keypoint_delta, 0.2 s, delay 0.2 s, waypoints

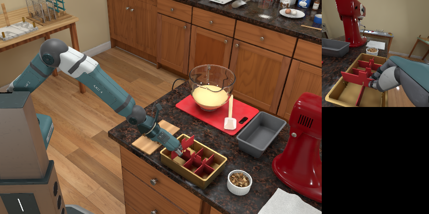R 80 920 949, 40 83 38, 64 4 -77, 0, tips 15 38 125, 21 50 126, 4 53 124. Base. Camera 1915, 1 60 80, 100 -1 0

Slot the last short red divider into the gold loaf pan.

R499508501499500501505500495t503510497i500497499m500497499 B500500500
